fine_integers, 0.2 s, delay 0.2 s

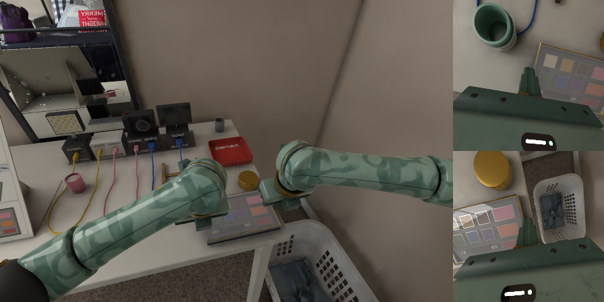R 525 -234 27, 32 -3 -95, -1 -100 3, 0. L 527 -33 28, 35 4 -94, 1 -100 -4, 0. Base. Camera 210 -21 489, 76 -19 -62, -25 -97 0
52516,-23423,2724,30659,-101,5106,0,52653,-3321,2779,-30521,0,-5460,0,0,0,0

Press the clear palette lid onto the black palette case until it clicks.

52241,-22284,1915,31049,37,5089,0,52318,-4257,2124,-30872,101,-5425,0,1,2,1
